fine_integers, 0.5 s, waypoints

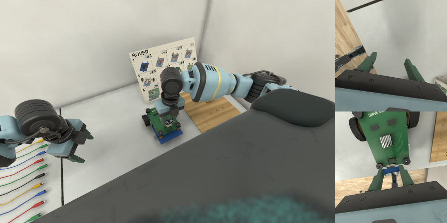R 405 -176 892, -9 9 -99, 0 -100 -9, 43. L 432 163 911, 1 0 -100, 88 -47 1, 78. Base. Camera 142 -34 1372, 52 -27 -81, -46 -89 0
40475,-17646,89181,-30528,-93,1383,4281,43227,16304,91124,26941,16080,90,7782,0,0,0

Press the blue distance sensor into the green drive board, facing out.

40461,-17663,87680,-30492,-55,1323,3363,43214,16292,91125,26935,16078,94,7782,4,45,11
